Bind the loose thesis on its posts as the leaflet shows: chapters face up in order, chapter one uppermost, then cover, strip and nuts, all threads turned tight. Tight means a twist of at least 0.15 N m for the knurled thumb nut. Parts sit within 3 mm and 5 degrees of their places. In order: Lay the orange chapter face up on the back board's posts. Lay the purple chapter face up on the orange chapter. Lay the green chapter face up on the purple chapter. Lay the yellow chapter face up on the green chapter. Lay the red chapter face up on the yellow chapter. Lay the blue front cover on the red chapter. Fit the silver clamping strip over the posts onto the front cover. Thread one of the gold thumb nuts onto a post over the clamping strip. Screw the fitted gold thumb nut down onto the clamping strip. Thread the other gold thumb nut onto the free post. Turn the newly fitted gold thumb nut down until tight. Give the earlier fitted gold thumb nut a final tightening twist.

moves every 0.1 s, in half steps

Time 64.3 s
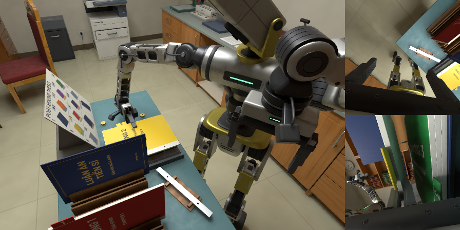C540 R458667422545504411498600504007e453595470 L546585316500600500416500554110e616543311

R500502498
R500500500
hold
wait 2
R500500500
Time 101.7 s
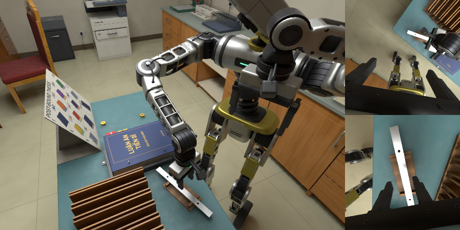C540 R515669353505600498431502428044e480591414 L552585343500600500422500563110e621543329

R504504494
hold
hold
hold
R500500500
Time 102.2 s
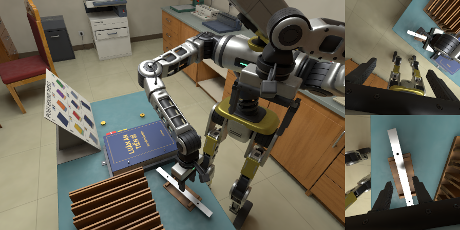C540 R515669352503600497430500428044e481591413 L552585343500600500422500563110e621543329

R500502500
R498502500
hold
hold
hold
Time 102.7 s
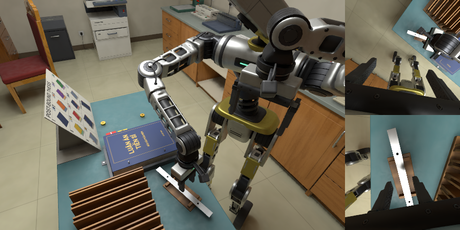C540 R515670352503600497430500428044e481592413 L551585343500600500422500563110e621543329

R502522498
R504544498
R504554498
R502552498
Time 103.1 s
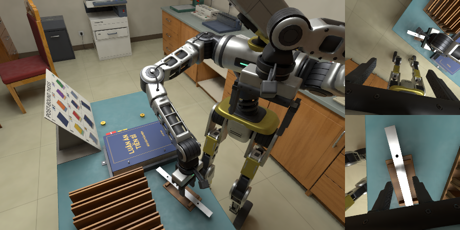C540 R515679351503600497430500429044e483596412 L551585343500600500422500563110e621543329

R500544500
R502534500
R502518500
hold
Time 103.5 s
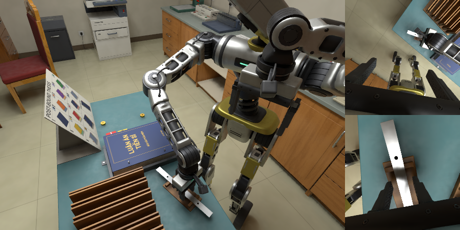C540 R516685351503600497430500428044e485600412 L551585343500600500422500563110e621543329

R498500500
hold
R500500500500500500460
R500500500500500500460
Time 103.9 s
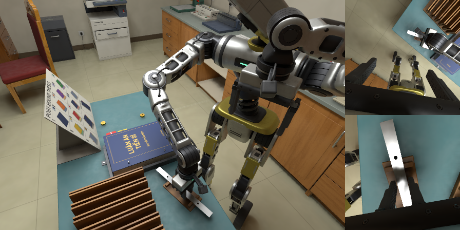C540 R516685351503600497430500428021e484600412 L551585343500600500422500563110e621543329

R500500500500500500474
hold
R500496500
R498470502500498500500
R493442509502494500500
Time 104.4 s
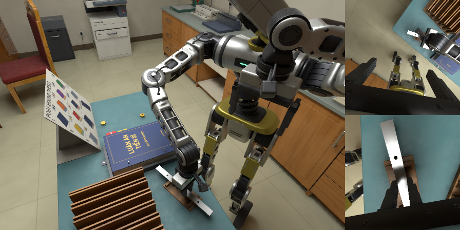C540 R515680352503600497431500428021e484599412 L551585343500600500422500563110e621543329

R475430532504476502500
R455434558508456505500e454444542
R439438577510442505500
R432442589510434503500
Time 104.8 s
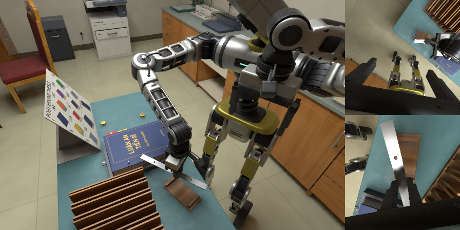C540 R505666365500600502459502409021e474588421 L551585343500600500422500563110e621544329

R428448594510432501500
R425456598510434499500
R425464598506436497500
R423472598504438494500
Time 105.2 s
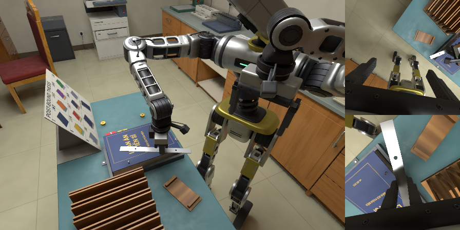C540 R489657385499600506507506400021e464581442 L551585343500600500422500563110e621544329

R426486594501444494500e480484615
R430498586497450494500
R444506571495462494500
R457510553493476493500
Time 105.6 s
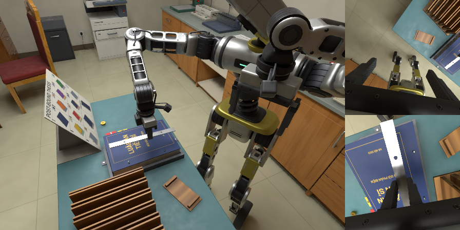C540 R476657402502600503539501408021e462580466 L551585343500600500422500563110e621544330

R476510528496488496500
hold
hold
hold
